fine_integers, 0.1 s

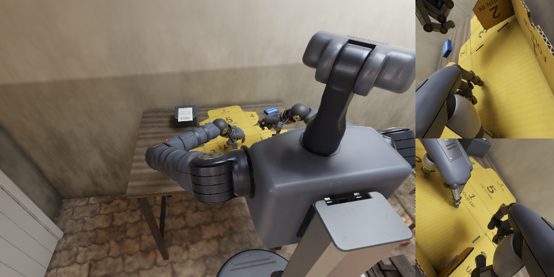R 526 -116 84, 6 3 -100, 84 53 7, 29, tips 16 16 107, 16 78 107, 6 43 74, -10 40 65, -21 40 58. L 549 38 15, 22 6 -97, -35 94 -2, 63, tips 11 7 122, 14 -97 126, 6 -44 74, -10 -40 66, -22 -39 60. Base. Camera -278 274 873, 72 -9 -69, -16 -99 -4
52593,-11645,8355,14994,27153,949,2934,1582,1614,10680,1599,7754,10723,611,4343,7367,-974,4002,6480,-2149,4008,5809,54872,3836,1471,-5210,28614,321,6271,1115,741,12240,1426,-9709,12568,587,-4350,7425,-972,-3976,6621,-2156,-3927,5982,0,0,0

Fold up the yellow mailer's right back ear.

55574,-12804,8246,12866,28349,903,2909,1574,1579,10638,1546,7735,10701,613,4345,7382,-975,4018,6601,-2149,3908,5909,54588,4700,-1904,-5185,28926,600,6023,1845,700,12344,2126,-9209,12768,593,-4373,7480,-976,-3980,6665,-2139,-3936,5981,-10,-1,-4
